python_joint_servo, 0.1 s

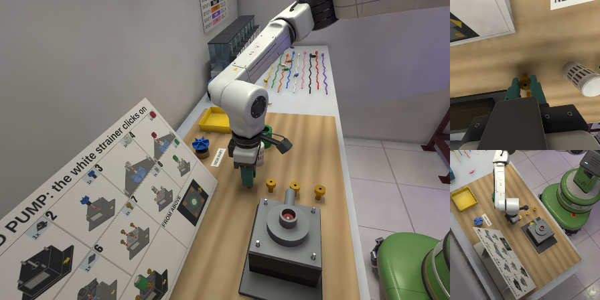R joints 46 82 -113 97 -102 69 -121, 760 30 51, 0 0 -100, -7 -100 0, 24. Torso joints 451. Base. Camera 691 446 494, 23 -74 -63, -97 -21 -10
arm.servo_j([0.794, 1.423, -1.972, 1.691, -1.777, 1.196, -2.109])
arm.gripper.move(0.024)
torso.move(0.451)
base.move(0.000, 0.000, 0.000)

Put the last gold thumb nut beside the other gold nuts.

arm.servo_j([0.791, 1.416, -1.977, 1.681, -1.784, 1.189, -2.110])
arm.gripper.move(0.012)
